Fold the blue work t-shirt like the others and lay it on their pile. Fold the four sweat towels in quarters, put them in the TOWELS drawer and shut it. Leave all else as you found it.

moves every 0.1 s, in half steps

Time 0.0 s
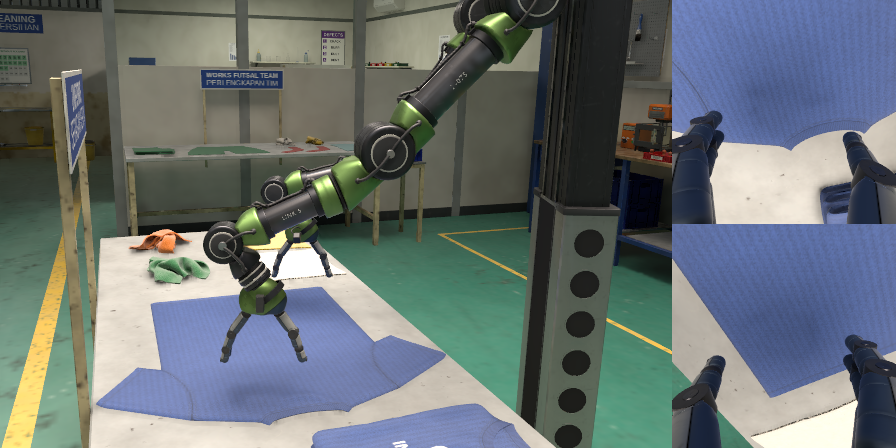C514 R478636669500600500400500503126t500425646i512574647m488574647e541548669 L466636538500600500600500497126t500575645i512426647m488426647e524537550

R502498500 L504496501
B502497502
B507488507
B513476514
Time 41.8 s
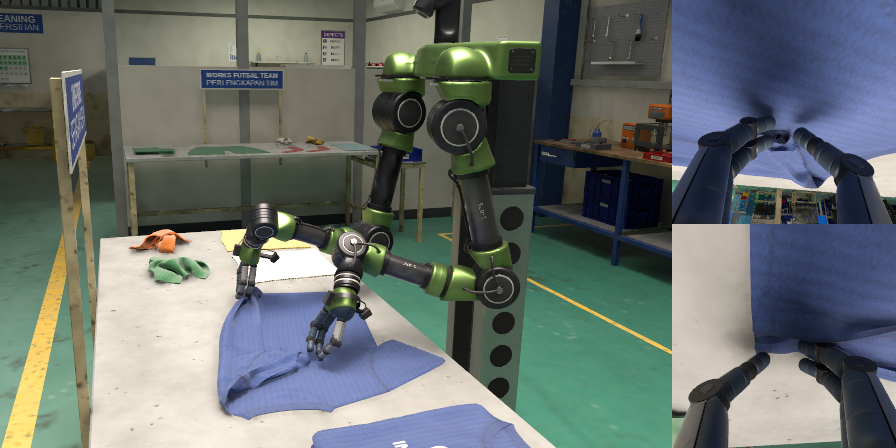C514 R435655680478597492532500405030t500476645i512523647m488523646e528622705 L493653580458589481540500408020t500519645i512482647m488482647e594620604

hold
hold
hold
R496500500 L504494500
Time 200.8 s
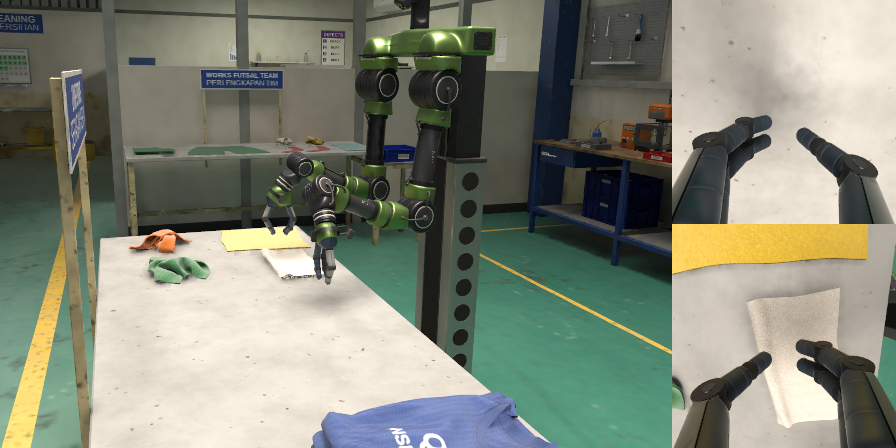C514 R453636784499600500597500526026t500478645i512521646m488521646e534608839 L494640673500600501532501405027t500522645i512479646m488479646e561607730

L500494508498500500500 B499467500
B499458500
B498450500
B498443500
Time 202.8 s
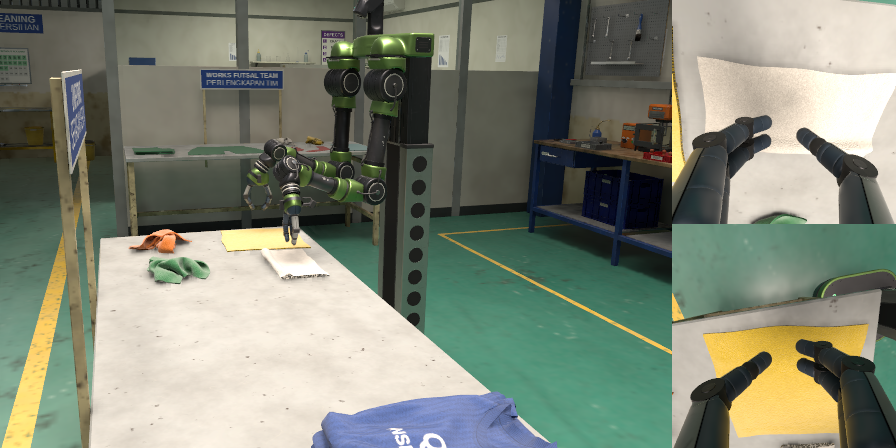C514 R423636880500600500597500526026t500478645i512521646m488521646e505608934 L465639769500600500532500405027t500522645i512479646m488479646e532607825

hold
hold
hold
hold
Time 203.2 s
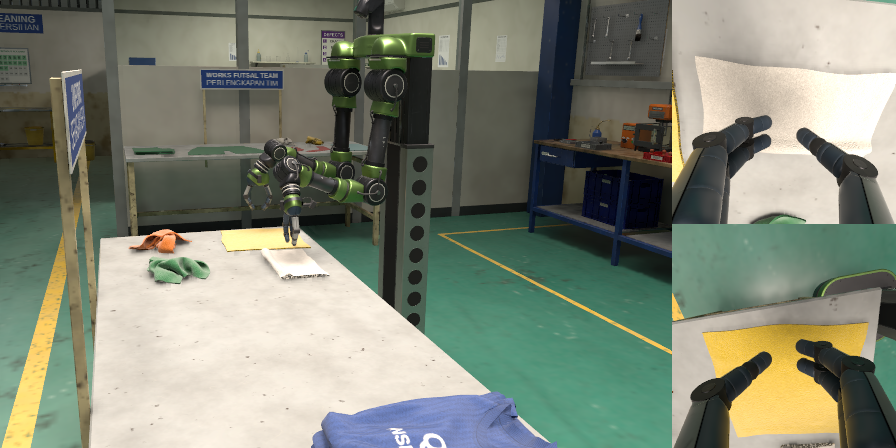C514 R423636879500600500597500526026t500478645i512521646m488521646e505608934 L465640768500600500532500405027t500522645i512479646m488479646e532607825

hold
hold
L501504496t500503500i500497500m500497500
L502510492t500511500i500489500m500488500
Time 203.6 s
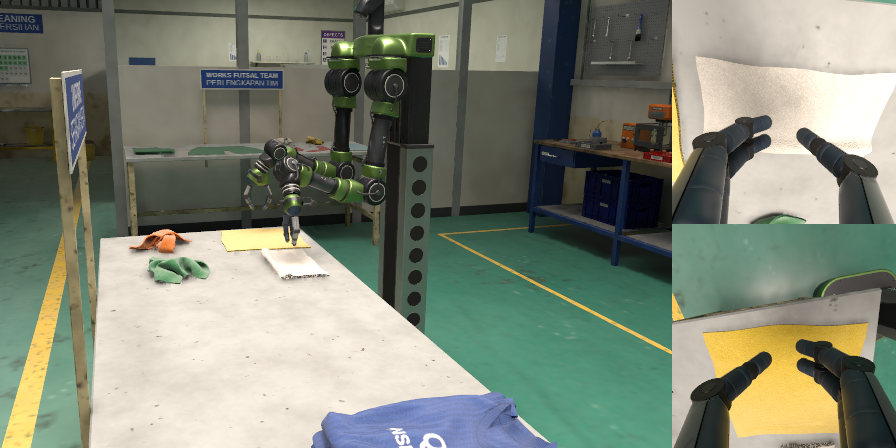C514 R423636879500600500597500526026t500478645i512521646m488521646e505608934 L465640768500600500532500405028t500523645i512478646m488479646e532607825

L501516488t500514500i500486500m500485500
L501522486m500488500
L500528484
L500530484500498500500
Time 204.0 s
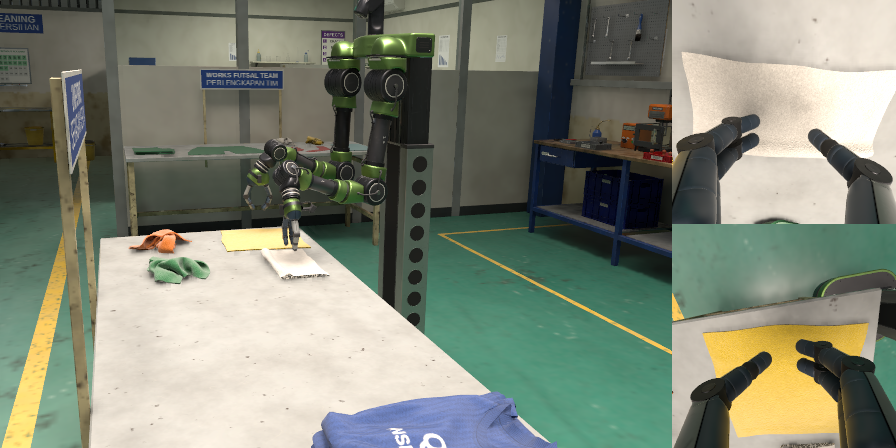C514 R423636879500600500597500526026t500478645i512521646m488521646e505608934 L465643766500600500532500405054t500536645i512465646m488465646e532607824

L501532488
L500532490t500501500
L501534494
L500534498
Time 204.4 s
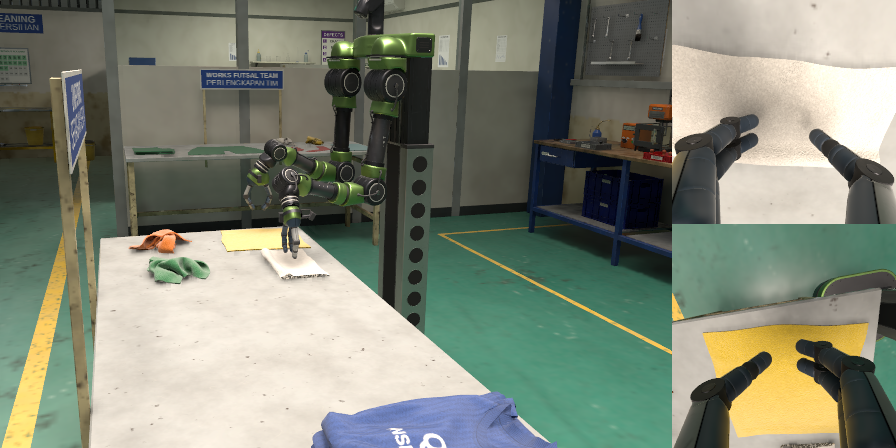C514 R423636879500600500597500526026t500478645i512521646m488521646e505608934 L465649763500600500533500406056t500537645i512464646m488464646e532607824

L502534500
L502532500
L502526500
L501520502
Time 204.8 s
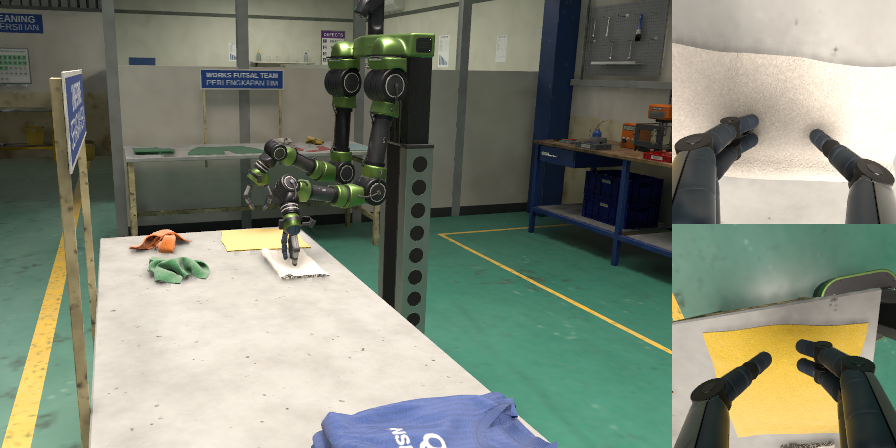C514 R423636879500600500597500526026t500478645i512521646m488521646e505608934 L465655763500600500533500406056t500537645i512464646m488464646e532607824

L501512502
hold
hold
L502506500
Li500499501
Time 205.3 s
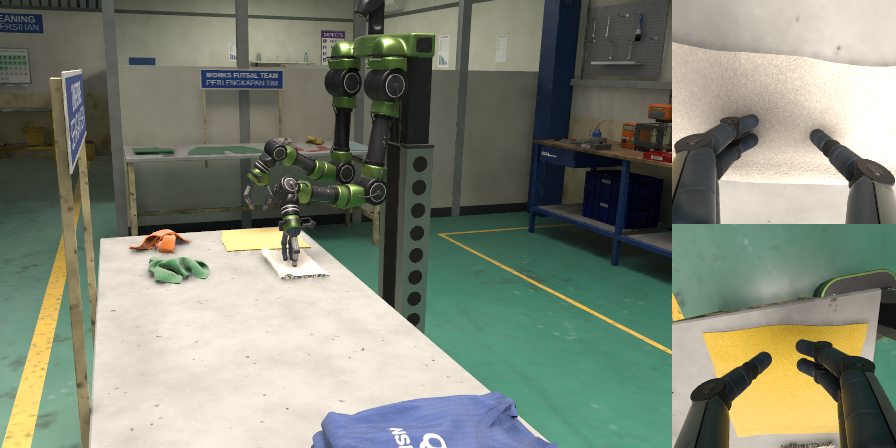C514 R423636880500600500597500526026t500478645i512521646m488521646e505608934 L465656763500600500533500406056t500537645i512464646m488464646e532607824

Lm500499501
Lt500495500i500505500m500504500
hold
Lm500505500
Lt500495500i500505500m500505500
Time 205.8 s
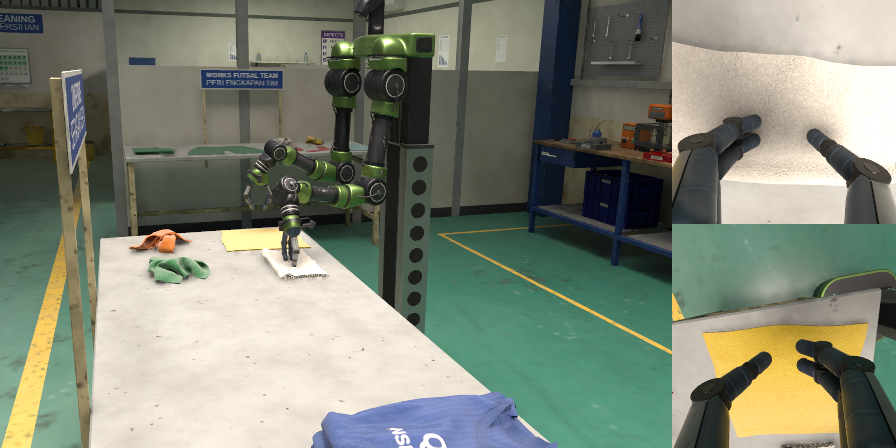C514 R423636880500600500597500526026t500478645i512521646m488521646e505608934 L464656763500600500533500406049t500534645i512468646m488467646e532607824

hold
Lt500495500i500504500m500504500
Lt500496500i500504500m500504500
Lt500496500i500504500m500504500
